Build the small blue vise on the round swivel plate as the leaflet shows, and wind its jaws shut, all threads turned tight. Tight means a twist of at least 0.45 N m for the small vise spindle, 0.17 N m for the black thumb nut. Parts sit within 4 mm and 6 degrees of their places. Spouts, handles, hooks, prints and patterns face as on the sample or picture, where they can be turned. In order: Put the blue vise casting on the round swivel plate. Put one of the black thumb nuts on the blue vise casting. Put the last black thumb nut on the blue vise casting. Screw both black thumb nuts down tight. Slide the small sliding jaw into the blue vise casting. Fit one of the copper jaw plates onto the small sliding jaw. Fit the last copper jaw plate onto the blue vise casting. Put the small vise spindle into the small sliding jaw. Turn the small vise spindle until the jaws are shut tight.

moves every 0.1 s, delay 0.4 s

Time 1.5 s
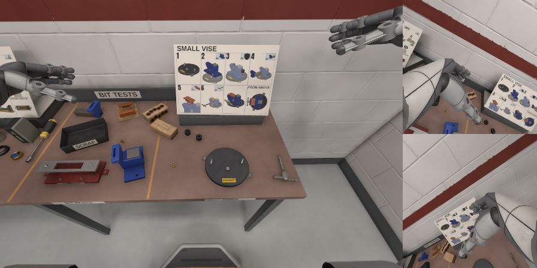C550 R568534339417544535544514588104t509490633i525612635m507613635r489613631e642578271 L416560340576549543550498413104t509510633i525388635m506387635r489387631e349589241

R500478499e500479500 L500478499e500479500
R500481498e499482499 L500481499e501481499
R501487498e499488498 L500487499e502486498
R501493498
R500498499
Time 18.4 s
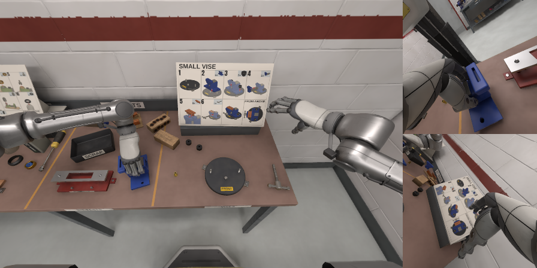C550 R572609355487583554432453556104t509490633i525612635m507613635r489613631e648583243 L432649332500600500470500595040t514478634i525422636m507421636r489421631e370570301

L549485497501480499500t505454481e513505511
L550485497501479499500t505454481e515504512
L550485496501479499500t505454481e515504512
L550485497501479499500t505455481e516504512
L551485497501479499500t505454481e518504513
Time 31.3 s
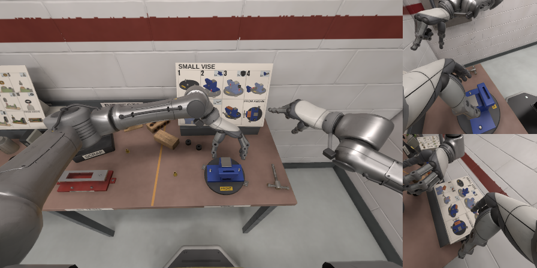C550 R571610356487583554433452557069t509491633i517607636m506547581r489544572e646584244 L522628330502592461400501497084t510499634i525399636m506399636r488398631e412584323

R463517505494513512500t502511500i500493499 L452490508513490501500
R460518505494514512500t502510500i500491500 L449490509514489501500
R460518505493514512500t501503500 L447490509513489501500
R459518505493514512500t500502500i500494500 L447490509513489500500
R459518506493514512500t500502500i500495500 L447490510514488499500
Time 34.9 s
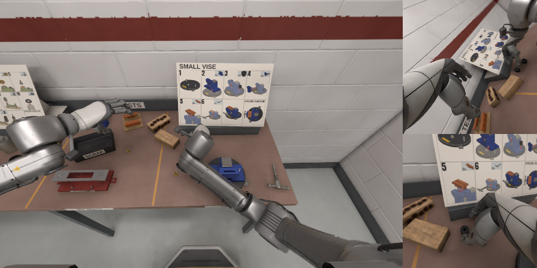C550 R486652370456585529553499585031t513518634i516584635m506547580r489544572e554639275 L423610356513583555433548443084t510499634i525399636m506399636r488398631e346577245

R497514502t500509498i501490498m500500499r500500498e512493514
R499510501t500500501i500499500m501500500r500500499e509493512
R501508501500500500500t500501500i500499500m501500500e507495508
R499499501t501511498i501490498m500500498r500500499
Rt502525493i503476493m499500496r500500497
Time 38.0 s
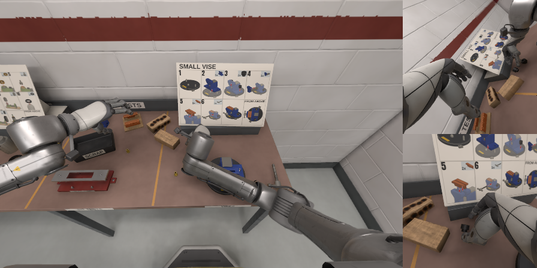C550 R486652370456585530554499584026t514521634i516581636m507547580r489544571e564634285 L423610356513583554433548443084t510499634i525399636m506399636r488398631e346577245

R491499502500520500500e463495503
R491501502501518500500e467493505
R492502502501515500500e474491508
R495507500500510500500e486493508
R498510499500505500500e496495507
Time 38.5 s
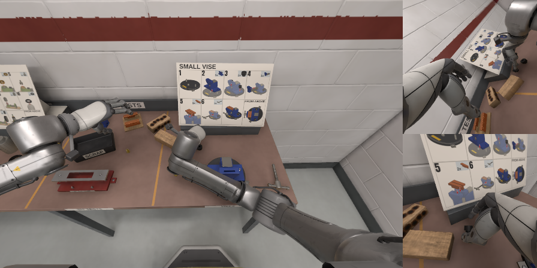C550 R482652372465585540575500566026t514521634i516581636m507547580r489544571e549634285 L423610356513583554433548443084t510499634i525399636m506399636r488398631e346578245

R500510497e501498505
R500508496e503498504
R499504495e503497505
R498500495e502497505
R498498494e500498503
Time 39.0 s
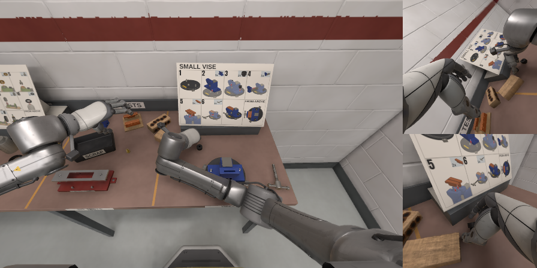C550 R480655372472585546585499553026t514521634i516581636m507547580r489544571e543631287 L423610356513583554433548443084t510499634i525399636m506399636r488398631e346578245

R498498494
R499497494
R498497494
R498498494
R498499494
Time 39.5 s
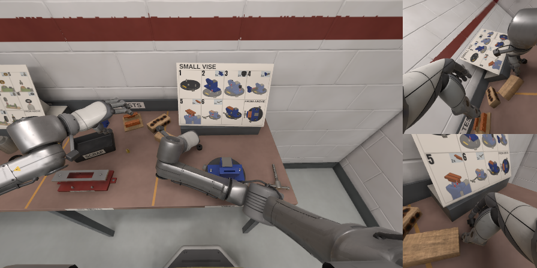C550 R479657370472585546585499553026t514521634i516581636m507547580r489544571e544631289 L423610356513583554433548443084t510499634i525399636m506399636r488398631e346578245

R500499495
R502498496
R506497498
R510496500
R513496502
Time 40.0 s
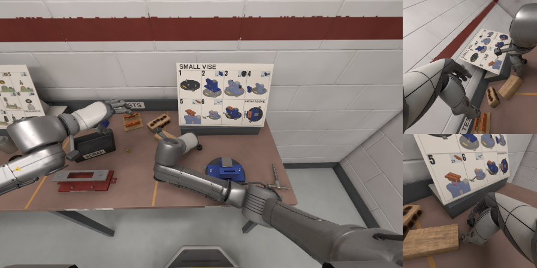C550 R477656367472585546585499553026t514521634i516581636m507547580r489544571e544631287 L423610356513583554433548443084t510499634i525399636m506399636r488398631e346578245

R513496502
R510496502
R507497501
R504498500
hold
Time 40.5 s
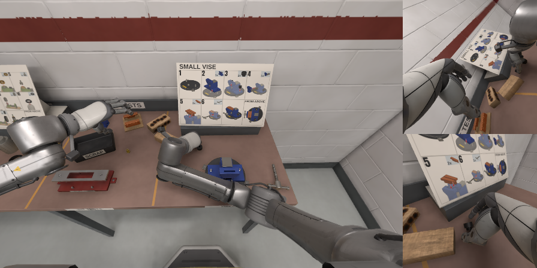C550 R482655368472585545585499553026t514521634i516581636m507547580r489544571e547632287 L423610356513583555433548443084t510499634i525399636m506399636r488398631e346578245

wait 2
Li500499500m500501500
Lt500502500i498496500m499514497r500508500
Lt499506500i495492500m499539481r499535490
Lt499509500i493491499m500546460r500555465
Lt499509499i494494498m501535455r501545448
Li496497499m501515470r502520454
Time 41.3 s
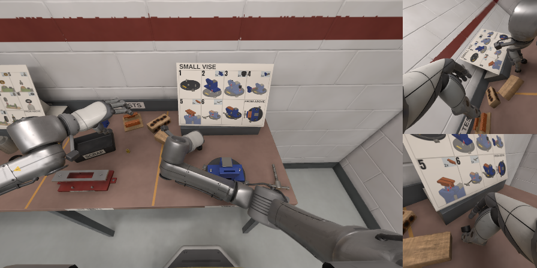C550 R483654368472585546585499553026t514521634i516581636m507547580r489544571e548632287 L423610356513583554433548443084t510499634i525399636m506400635r488399631e346578245

Lr501503476
Lm500501493r500500491
Lr500500497
R501498499 L502499499t501493501i500504501
R501495498 L505501499499499499500t501490501i500507501
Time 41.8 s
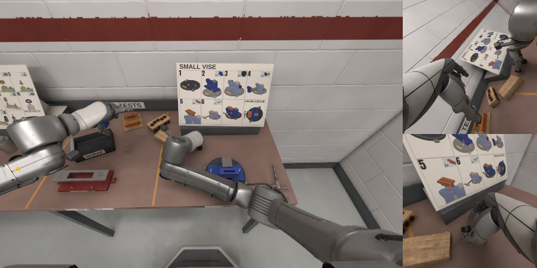C550 R483654368472585546585499553026t514521634i516581636m507547580r489544571e548632287 L423610356513583555433548443074t509510633i516387634m506453586r489457576e346578245

R501490497e499497505 L510504500498496496500t502488501i500509501
R501484495e499497506 L515507501498494494500t502489500i500509500
R501478493e498497505 L520510501497492492500t502489500i500510500
R502473492e497496505 L526514502495490490500t502490500i500510500
R505471491501498498500 L530516502494488488500t502490500i500510500
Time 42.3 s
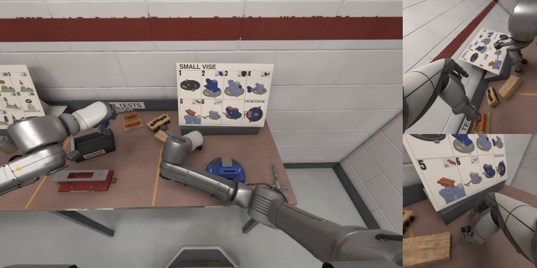C550 R483654368472585546585499553026t514521634i516581636m507547580r489544571e548632287 L424610356513583554433548443065t510504634i516392635m506453581r489457571e346578246

R509472492502496497500 L533518503493487488500t501496500i500510500
R515476493502493495500 L533518503493487488500t501497500i500505500
R522480494503490494500 L533517503493487488500t500498500i500505500
R527485495505488492500e539496507 L533518502493487488500
R531488496506486491500e547494507 L534518502492486488500
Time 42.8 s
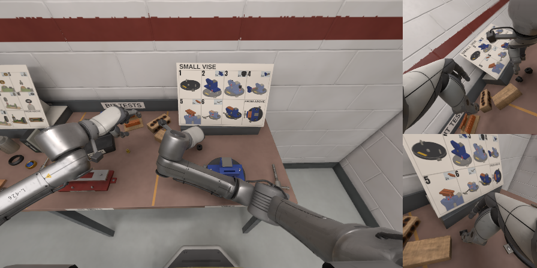C550 R485641364473585546584497555026t514521634i516581636m507547580r489544571e550631290 L436618357519585549454552428038t513486634i516410635m506453581r489457571e361608249

R533489497506485490500e551491505 L533518503492486489500t500498500
R533489497506484489500 L533518503492487489500t500497500i501506500m500500499
R534489497506484489500 L533518502492487489500t500502500i500501500
R533489496505484490500 L532519502491486489500t500499500i500499500
R534489496505484490500e555479497 L533519503491486490500
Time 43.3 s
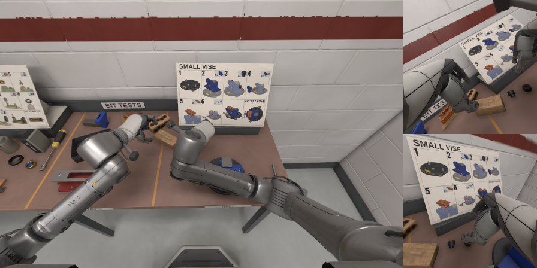C550 R497632362475585547570482570026t514521634i516581636m507547580r489544571e570628292 L453627358527586543485548413033t513484634i516416635m506453581r489457571e387632252

R534489496505484489500e556475496 L533518503491487490500t500499500e552515505
R533489497505484489500e555472493 L532518503490487490500e542509508
R533489497505484489500e554469489 L532518503490487490500e530503513
R533489497505484490500e553465486 L531518502490487490500e520499518
R532489496505484490500e551462484 L530518502490487491500e515497521
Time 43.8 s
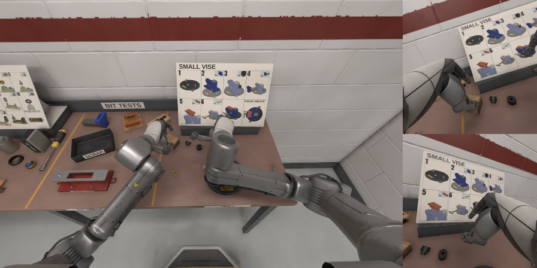C550 R514627361478585548542464583026t514521634i516581636m507547580r489544571e597619291 L470638360534587536514533407031t513482634i517417636m506453580r489457571e415644253

R532489496505484489500e548460482 L526516502491488492500e511496521
R532489497505484489500e545457480 L522513502492491493500e509495520
R533489497505484489500e542455478 L516509502494493495500e505495516
R532489496504485489500e537453476 L510505501496496497500e502496513
R532489496504485489500e533453475 L505502499498498498500e500497508
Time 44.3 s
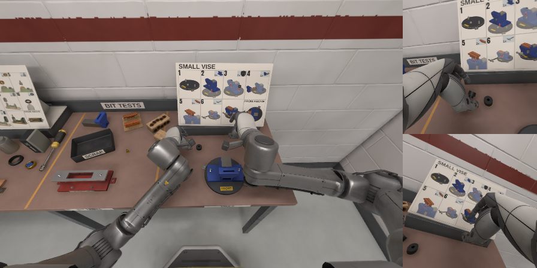C550 R530622359480584550509451587026t514521634i516581636m507547580r489544571e623601283 L486647361542586530540512409031t513482634i517416636m506453580r489457571e426644260

R532489497504484489500e529453474 L501501499e499498504
R532489497504484489500e525454473
R532489497504484489500e520456474 L498499499500500500500
R532489497504484489500
R531489497504485489500
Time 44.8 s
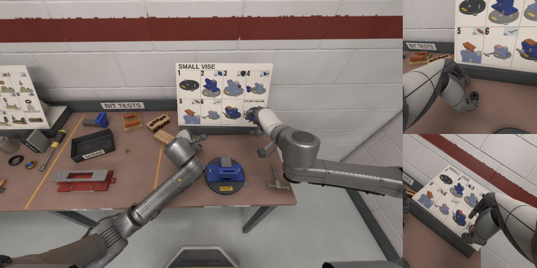C550 R545617358483584551478446581026t514521634i516581636m507547580r489544571e639582274 L493651362545585527549502413031t513482634i517416636m506453580r489457571e427642265

R528490497503487490500
R523492497502489492500
R516494498502491494500
R510496499501494496500
R505497499501497498500
